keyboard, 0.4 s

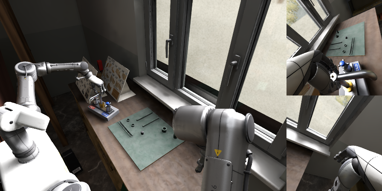R 194 466 308, 0 100 1, 96 0 27, 104, tips 9 -10 133, 25 112 135, 7 113 135, -11 113 131. L -381 727 1093, -2 100 1, -97 -2 23, 18, tips 16 -32 134, 26 -66 135, 7 -68 135, -11 -47 60. Base. Camera 1690, -3 57 82, 100 5 0

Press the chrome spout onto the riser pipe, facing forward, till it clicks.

L> z10 thumb -2 14 3 index 1 -11 1 middle 0 -11 2
